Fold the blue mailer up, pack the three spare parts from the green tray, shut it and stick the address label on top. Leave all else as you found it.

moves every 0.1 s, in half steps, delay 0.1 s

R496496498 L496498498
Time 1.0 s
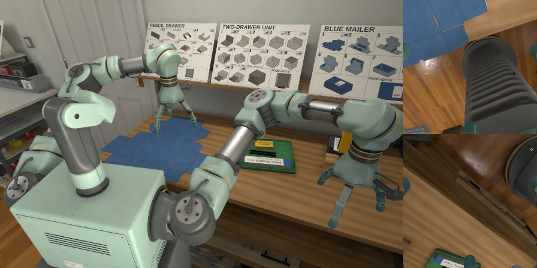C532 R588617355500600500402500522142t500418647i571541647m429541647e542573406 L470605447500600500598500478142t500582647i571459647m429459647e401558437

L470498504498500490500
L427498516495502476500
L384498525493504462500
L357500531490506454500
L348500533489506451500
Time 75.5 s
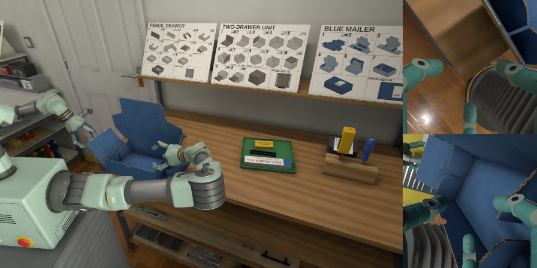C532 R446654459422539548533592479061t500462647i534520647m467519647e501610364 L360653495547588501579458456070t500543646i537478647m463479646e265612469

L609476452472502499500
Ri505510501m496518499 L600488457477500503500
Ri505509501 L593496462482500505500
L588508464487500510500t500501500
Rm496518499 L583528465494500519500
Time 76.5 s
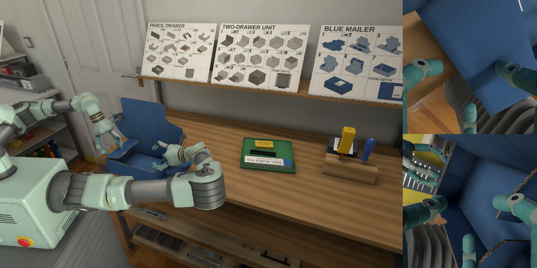C532 R447654459422539548533592479061t500462647i534519646m467518647e501610364 L391657481529595487587468463069t500542646i537478647m463479646e303606477

Rm497519499 L506526496
L501514498507500514500
Ri502509501 Lt500501501
hold
hold
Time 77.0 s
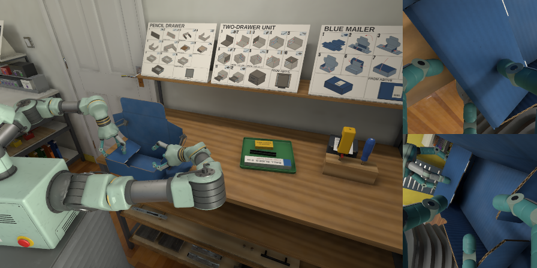C532 R447654459422539549532592479060t500462647i534519646m467518647e501610364 L392661480517598493590482461070t500544646i537478647m463479646e313602475

hold
Ri502509501 Lt500500501
Ri501509501m497520499 L500506500502500505500t500501500i495503499m504502500
L500512500504500511500t500500499
L500520500508500517500t500500499
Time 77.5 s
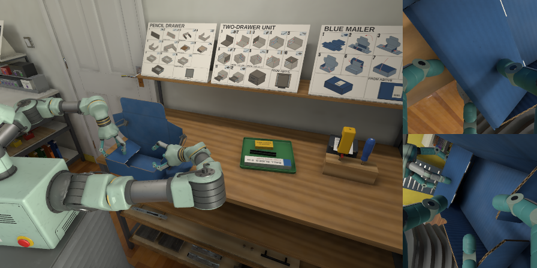C532 R447654459422539549532592479060t500462647i534519647m467518647e501610364 L392662480516598493590483461068t500544647i536479647m465480646e313602475

L500524500509500519500i496503500m504502500
L498528499510500522500i496502500m504502500
Ri501510501 L497528501508500521500i496502501
L497528501509500519500i496502500m504502500
Ri500510501 L497528501508500517500i496502500m504502500
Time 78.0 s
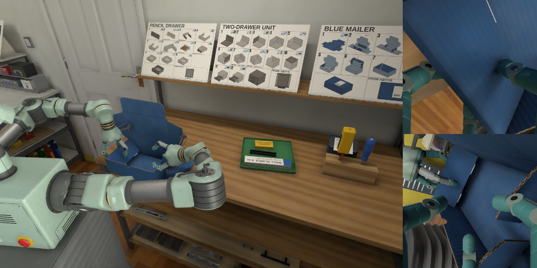C532 R447654459422539549532592479060t500462647i534519647m467518647e501610364 L392666481504600498592496461060t500544646i530483647m470482646e320600474

Rm497520499 L497526501t500500501i496503500
L496524500503500508500i496503500m504502500
Rm498520499 L496520500i496503500m503502500
L496516500i496502500m503502500
L496510500500500500500i496502500m503502500
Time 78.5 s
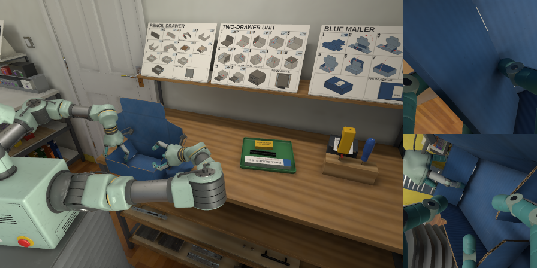C532 R447654459422539549532592479060t500462647i533519647m467519647e501610364 L391671481498600501592503461052t500545647i524486647m475485646e324601473

L496506500498500495500i496502500m503502500
L493502501498500490500i496502500m503502500
Rm498521499 L492500503495500487500i496502500m503502500
L492498503494500484500i496502500m503502500
L492498503493498486500t500499500i496503500m503502501
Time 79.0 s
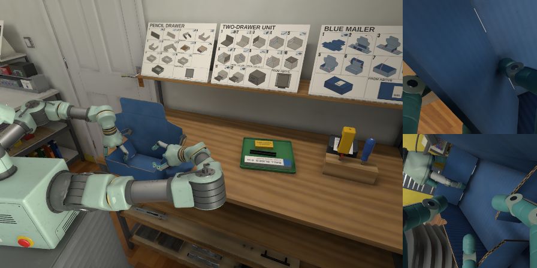C532 R447654459422539549532592479060t500462647i533519647m467519647e501610364 L391672481502600499592498460045t500546647i519489647m479488646e321603474

Ri500510500m499520499 L495498502493498486500i496503500m504502501
L495498502495500487500t500499499i496503500m504502500
L495496502495500487500t500499500i495502500m505503500
L495498502495500487500t500499500i495502500m505503500
Lt500499500i495502500m505503500
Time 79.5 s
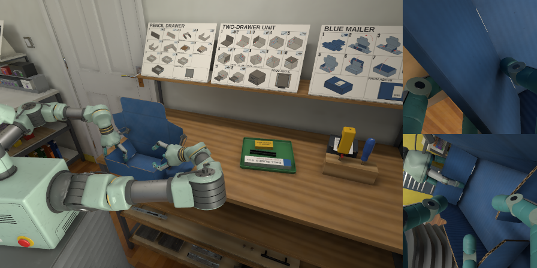C532 R447654459422539549532592479060t500462647i533519647m467519647e501610364 L390672482511599496591488461038t500548647i513493647m484491647e315606476

L497498501t500499500i495503500m505503500
Li495503500m505503500
Rm500520499 Lt500500499i495504500m505503500
Li495504499m505503499
Lm506504499
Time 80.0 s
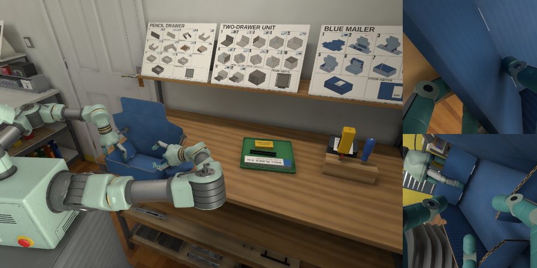C532 R447654459422539549532592479060t500462647i533519647m467519647e501610364 L390672482514599494591485461030t500550647i508495648m491494648e312607476

Ri499510500m500519498 L498498499498500499500t500493499i492506494m508505495
Lt500481497i480513484m519511485
Lt500470493i470518472m529517473
Lt500472492i468518470m530516472
L504498495t500478493i465518471m532516473
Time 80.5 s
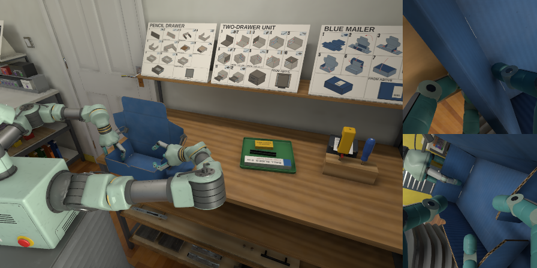C532 R447654459422539548533592478060t500462647i533519646m468520646e500610364 L389672482514599494591485461011t500531643i505501645m495501644e312607476

Rm499518500 Li464516471m534515473
Lt500488496
Ri499509501 Lt500487495m536515471
L508496492499500497500t500486495i464515468
Rm500517499 L507496494498500495500t500485494m536515469
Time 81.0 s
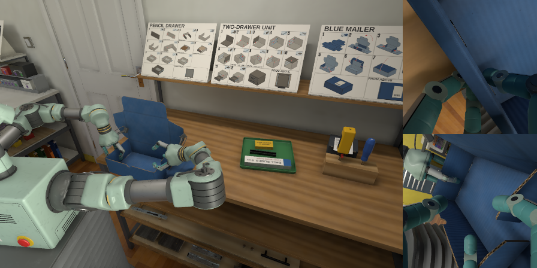C532 R447654459422539548533592478061t500462647i533519646m466521647e500610364 L389672482514599494591485462008t500525643i505503647m496503646e311607476

Rm501516499 Lt500485493
L507498494497502492500t500485493
hold
Rm501515500 L507498494497502492500
L507496494497502492500i463516466
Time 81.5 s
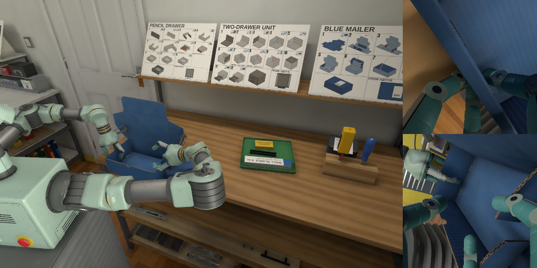C532 R447654459422539548533592479061t500462647i533519647m466521647e500610363 L389672482516599494591483462007t500524643i505502647m496502647e310608477

hold
Rm502514499 L507496494496500494500
hold
Lt500484492
Rm502514499
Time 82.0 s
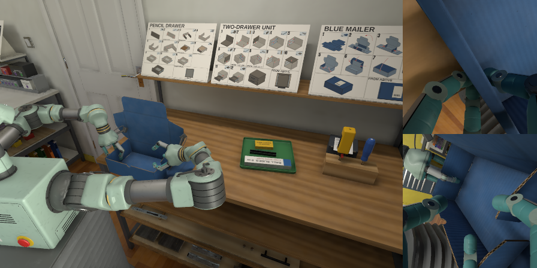C532 R447654459422539548533592479061t500462647i533519647m467520647e500610363 L389672482518598492591481462007t500525643i505502647m496502647e309609477

Ri498509500
Rm502514499
R498508499
R497474501m501513499
R495442502
R484432506504498500500m500511500
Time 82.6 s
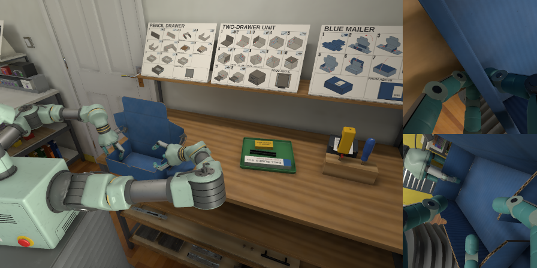C532 R447653459422540548533592479062t500462647i531523647m469525646e500609363 L389672482518598492590480462008t500525644i505503647m496503646e309609477

R465440511501498498500i500502500m499498501
R435460517498496495500i502494500m500492501 L497496503
R413476525495496491500i502492500m500490500 L500496509m536514468
R401482531496496489500m499491500 L506498520500502500500
R400486533496498489500i500496500e510646587 L512498527502502501500
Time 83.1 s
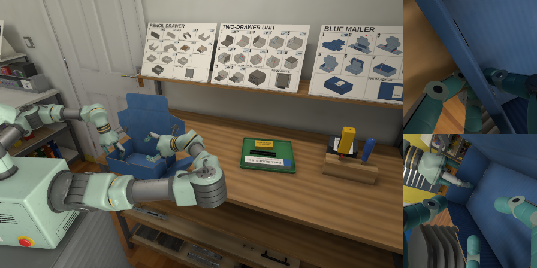C532 R438645462422542546536591479062t500462647i533522647m468524647e501610366 L390672483519598492590479462009t500525643i505504647m496504646e309609477

R400488534497500492500e495666609 L516498538
R396490537498500495500e480652629 L521496546503500503500
R387492538500502496500 L526496560503500503500
R383496538501502498500 L529498572502500505500
R382498535503506503500 L526498564503500503500
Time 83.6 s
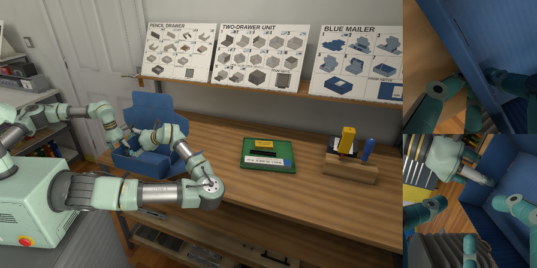C532 R418644469423547544541588477060t500462647i533519647m467519647e501637385 L394672491516598492590482461009t500525643i505504647m496504646e316609476

R381500533507508510500 L518496543
R382502529508508512500
R385502528511508516500
R397504525509508515500
R412506520508508512500
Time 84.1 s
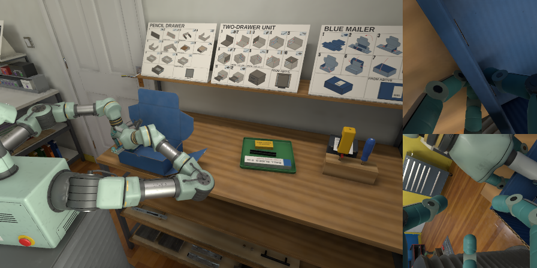C532 R396644476422540549534592479060t500462647i533519647m467519647e492650407 L397672498514599493591484461009t500525643i505504647m496504646e324609475

R434512517505506509500
R453520512
R471524507
hold
hold
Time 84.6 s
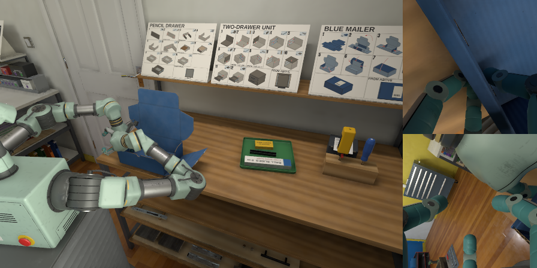C532 R385647479422535552529594481060t500462647i533519647m467519647e484658416 L397672499514599494591484461009t500525643i505504647m496504646e324609475

hold
hold
hold
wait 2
R497498497 L495496498
hold
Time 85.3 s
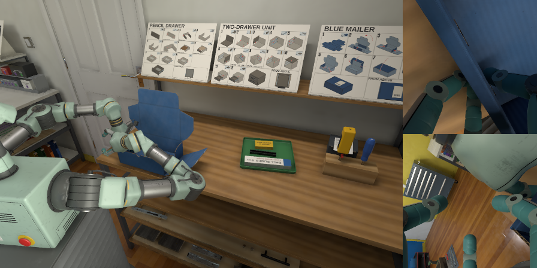C532 R385648480422535552529594481060t500462647i533519647m467519647e484659416 L397672498514599494591484461009t500525643i505504647m496504646e324609475

hold
hold
hold
R498508495500502500500
R500520491500506500500
R500532491 L496500498
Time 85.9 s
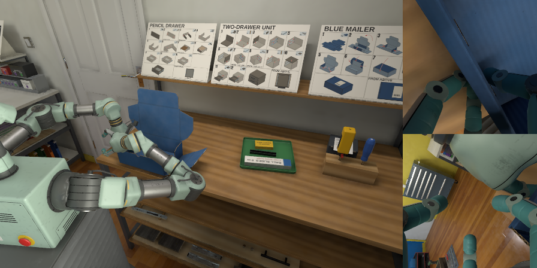C532 R385649479422535552529594481060t500462647i533519647m467519647e484659416 L397672498514599494591484461009t500525643i505504647m496504646e323609475

R501538494 L497502497
R499536497 L497504497
R498530499i502504500 L499506497
R496524498i503507501
R496518498497500501500i504512501 L499504497
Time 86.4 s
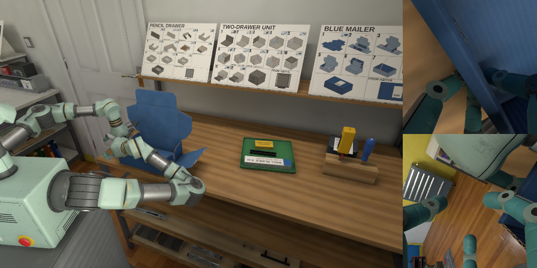C532 R386654479424534555529594482056t500462647i531507645m467519647e484663413 L397673499514599494591484461009t500525643i505505647m496504646e323609475

Ri504516502
Ri505519502
Ri506521502
Ri506523502
Ri507525502
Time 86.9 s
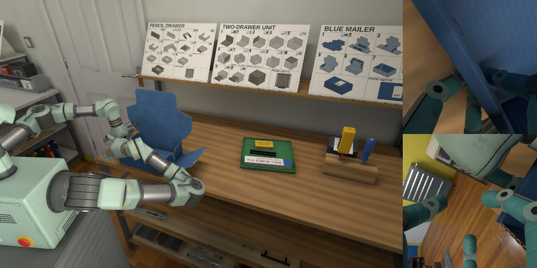C532 R385654478424534555530594483056t500462647i532505645m467519647e484663412 L397673499515599494591484461009t500525643i505505647m496504646e323609475

Ri507526502
Ri507528502 Lt500487495i471512477m528512478
Ri508529502 Lt500496499i489504494m511504494
Ri508530502 Lt500501500i501500500m499500500
Ri508530501 Lt500502500i502499500m498499500
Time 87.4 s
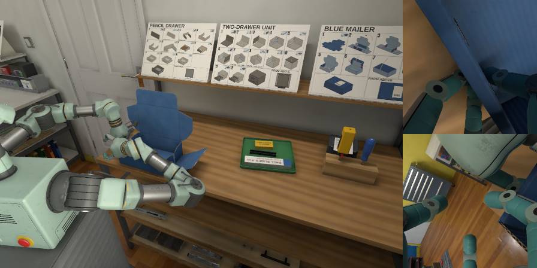C532 R386654478424534556530594484058t500462647i533510646m467519647e484663412 L397673499515599494591484461011t500527644i506505647m496504647e323610475

Ri508531500 Lt500503500i502498500m497498500
Ri508531499 Lt500503500i502498499m497498499
Ri508531499 Lt500512501i512489499m485488499
Ri507532499 Lt500511502i521483498m477482499
Ri507532499 Lt500508502i516485499m483485500
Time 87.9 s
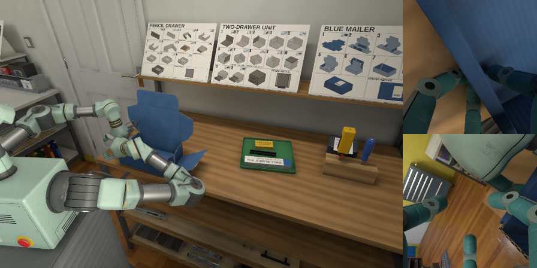C532 R386653478425534556531594484059t500462647i534513647m467519647e484663412 L397674498515599494591484461024t500535645i513499647m488498646e323610475

Ri507533498 Lt500501501i508491500m491491501
Ri507533498 Lt500497501
Ri506534497 Lt500495500
Ri506534497 Lt500494500m501500500
Ri506534497 Lt500493500
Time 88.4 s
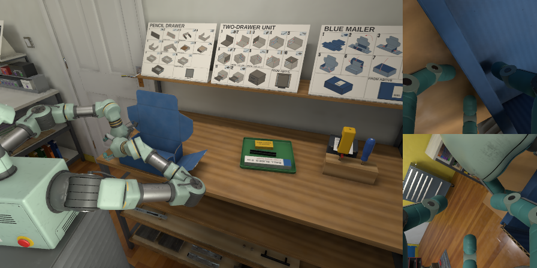C532 R386653478425534556531594485060t500462647i533517647m467519647e484663412 L397674498515599494591484461046t500536646i525486647m475486647e323610475

Ri506534497 Lt500493500
hold
Ri506534496
hold
Ri505534496
Ri505534496
Ri505535496 L500498500501500503500
L502494496503502508500
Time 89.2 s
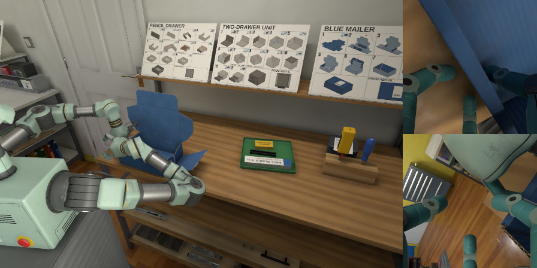C532 R386653478425534556531594485060t500462647i533518647m467519647e484663413 L397674498515599494591484461040t500528646i525486647m476486647e323610475

L507486494506504516500
L510476491510506522500
L511462490511506525500
L508436492509504519500
L503410497
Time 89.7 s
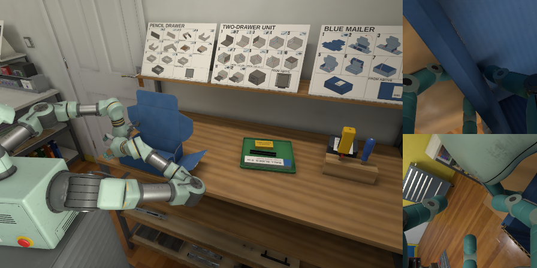C532 R386653478425534556531594485060t500462647i533518647m467519647e484663413 L398671497505600498591494458040t500528646i525486647m476486647e330606473

L501394498
Ri505535496 L503396499
L517426492
L532462488
Ri505535496 L531502490
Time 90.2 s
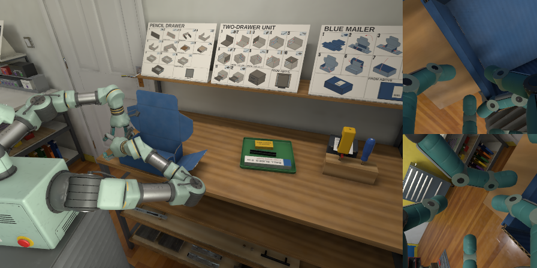C532 R386653478425534556531594485060t500462647i533518647m467519647e484663413 L399654497501600500591499458040t500528646i525486647m476486647e335594468

L521528492
L508536497
R496518500 L501530498
R496498500 L498520499
R500474500i504535496 Li500499501
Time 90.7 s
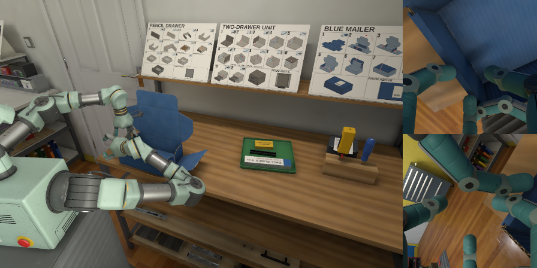C532 R385653478425534556531594485060t500462647i533519647m467519647e484662413 L403655495501600500591500458040t500528646i524487646m476486646e339595467

R517452492
R540440483i502529495
R566444474493500501500i503518497 Li500497502m501498502
R584454474494500493500i502508499 Li501496502
R598462480494500484500i499489502
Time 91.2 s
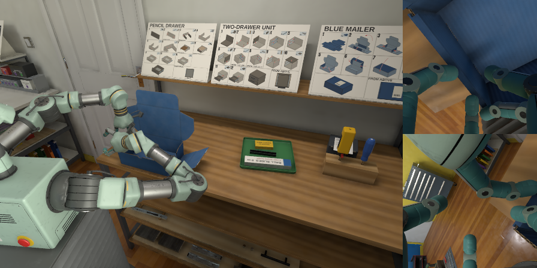C532 R389645477424535554529594481074t500462647i535547645m467519647e487657412 L403656496500600500591500458038t500528646i523489645m475489645e339595466

R612470488493498477500i496476502 Li502495502m501496502
R625476494491496470500i496474502 Lm501496502
R637478497492496464500i497482500 Li502496503m501496503
R641480497489494460500i499491500 Li502495503
R643482493488494458500
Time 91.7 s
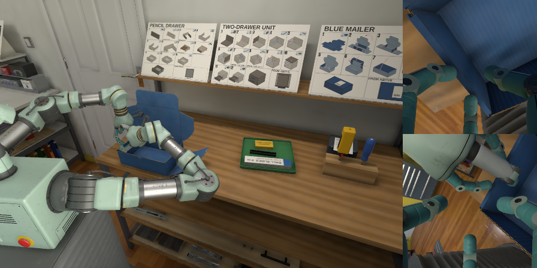C532 R411640474429548552543587477062t500462647i533523647m467519647e497641398 L403656495500600500591500458039t500528646i524487646m476487646e339595466

R641486488487494459500i500498500
R640490481489494460500 Lm500495502
R636494470490496463500 Li502495502
R632496464491498466500
R628500458491498466500 Lm499495502
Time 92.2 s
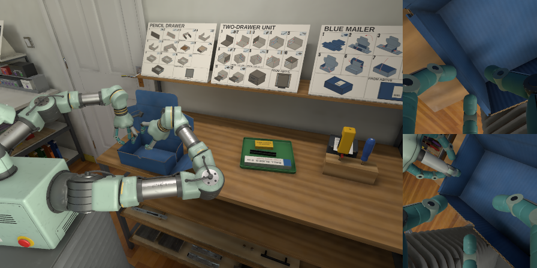C532 R439639471443569545565571474060t500462647i533519647m467519647e501629389 L403655495500600500591500458039t500528646i524487646m476487646e338595466

R627504455493500466500 Li503495502
R628508454493500466500
R628512452495500467500
R631514451496502465500
R632518449498502464500
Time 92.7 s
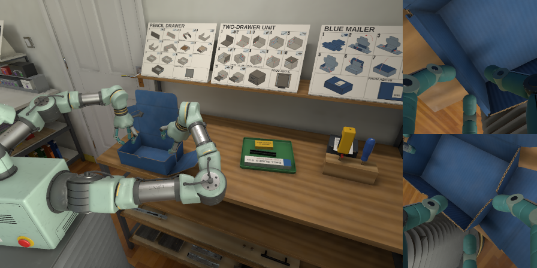C532 R464640462459581541579554471060t500462647i533519647m467519647e502621376 L403655495500600500591500458040t500528646i524486646m476486646e338595466

R633520447498504464500
R632524444500504465500e490462423
R632526443500504465500e486464422
R626528442502504466500 Li504495502m498495502
R594520456501504474500
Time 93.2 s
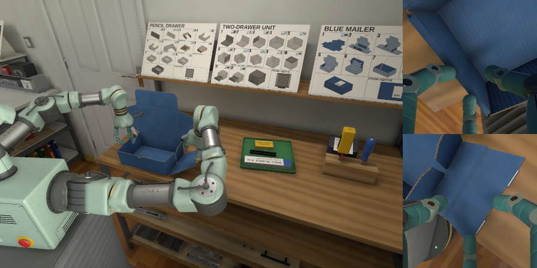C532 R490645452479589541588535469060t500462647i533519647m467519647e501614361 L403655495500600500591500458040t500528646i524486646m476486646e338595466

R555512474
hold
hold
Li504496503m498496503
hold
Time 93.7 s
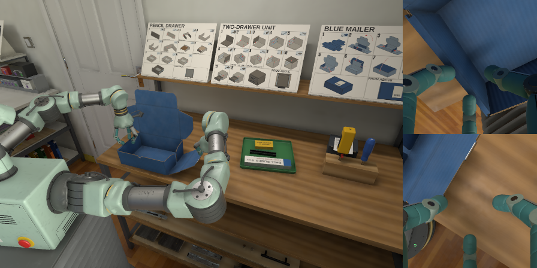C532 R503648446490590542591525468060t500462647i533519647m467519647e499610354 L403655495500600500591500458040t500528646i524485646m476485646e338595466

Lm497497503
Li504497502
R497498501
R497498503
Li505496502m497496502
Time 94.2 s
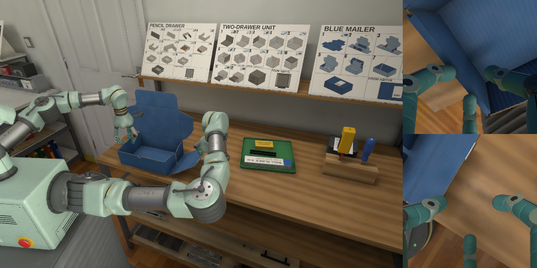C532 R503648446490590542591525467060t500462647i533519647m467519647e499610354 L403655495500600500591500458039t500528646i524486647m476486647e338595466

hold
hold
R516538509500496500500t500496500i503502500m497502500 Lm496495502
R531574518502494501500t500495500i504502500m496502500
R540596524502492501500
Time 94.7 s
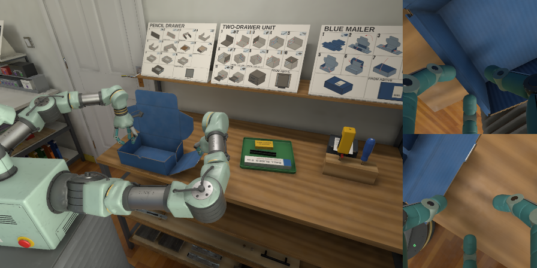C532 R504650447490590541591525468063t500460647i534520647m466520647e499610355 L403655495500600500591500458039t500528646i524486646m476486646e338595466

R535588524503492503500
R524564519502494505500
R511538516502494510500 Li506496503
R483506519499496513500
R456478524495494517500
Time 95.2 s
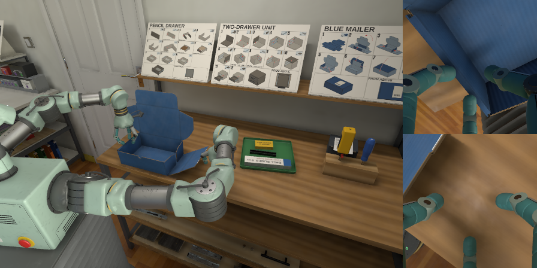C532 R509664451484589542592529473069t500457647i537521647m463521647e500613358 L403655495500600500591500458040t500528646i524486646m476486646e338595466

R437458529491496520500
R431448528491496520500 Lm496495503
R431448527489496519500 Lm496495503
R430450526489496519500 Li507495503
R431454527488496517500t500499500
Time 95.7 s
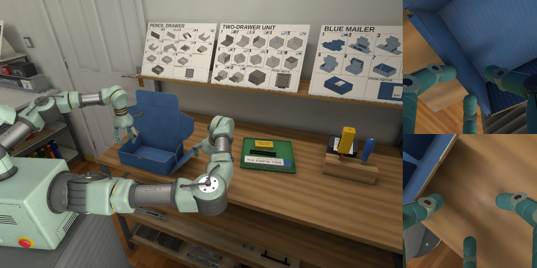C532 R498657456472588537588539474069t500458647i537521647m463521647e501617365 L403655495500600500591500458039t500528646i524486646m476486646e338595466

R431460527488498517500
R430468526489498515500
R427476527489500515500 Lm496495503
R420484533488500512500
R412490536485500509500
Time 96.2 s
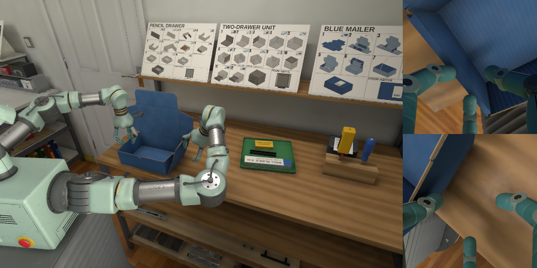C532 R485650461462587530584547472069t500457647i537521647m463521647e502622377 L403655495500600500591500458040t500528646i524486646m476486646e338595466

R406494539485500509500 Li508495503m495495503
R405500541484500506500
R409516538482500496500
R415536535480500487500e481518583
R431548527479500473500
